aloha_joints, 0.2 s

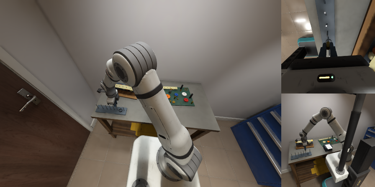R joints -52 35 106 0 39 -39, 377 414 110, -1 0 -100, 100 1 -1, 11. Torso joints 520. Base. Head 8 51. Camera -1 160 746, 63 8 -77, 13 -99 0
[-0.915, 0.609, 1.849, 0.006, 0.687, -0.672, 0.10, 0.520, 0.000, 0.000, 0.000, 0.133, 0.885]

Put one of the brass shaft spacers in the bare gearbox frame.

[-0.915, 0.614, 1.851, 0.006, 0.682, -0.672, 0.00, 0.520, 0.000, 0.000, 0.000, 0.131, 0.885]
